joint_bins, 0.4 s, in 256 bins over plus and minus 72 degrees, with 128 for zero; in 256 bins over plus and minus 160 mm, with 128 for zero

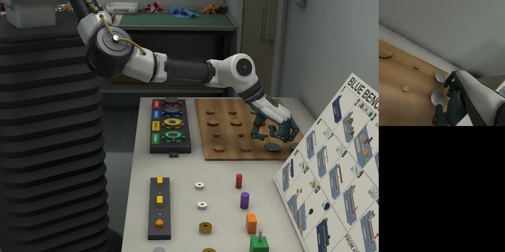R joints -2 48 77 22 -50 47, 398 -622 22, 1 0 -100, 71 -70 1, 29, tips 16 17 107, 16 77 108, 6 43 74, -10 41 66, -21 39 60. Torso joints 457. Base. Camera -411 -1452 551, 50 77 -39, 84 -54 2

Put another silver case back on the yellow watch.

129 126 126 127 129 127 76 128 128 128 128 128 128 128 128 128 128 128 128 128 128 128 128 128 128 128
